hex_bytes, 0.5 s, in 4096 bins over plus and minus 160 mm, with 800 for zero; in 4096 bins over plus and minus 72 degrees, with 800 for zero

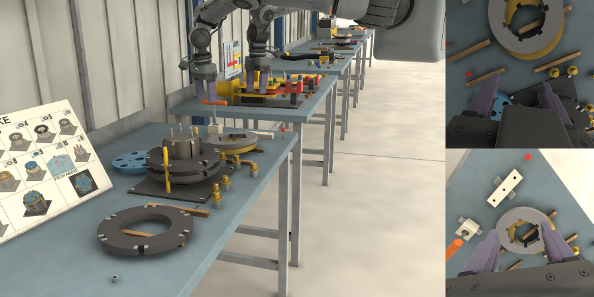R 117 311 1631, -5 100 -4, 57 0 -82, 64. L -69 311 1501, 6 100 4, 58 -1 -82, 64. Base. Camera 523, -1 32 95, 100 3 0

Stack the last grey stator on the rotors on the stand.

84678DCB179A82981651B793786CE579782B7F951B8027FC7FF
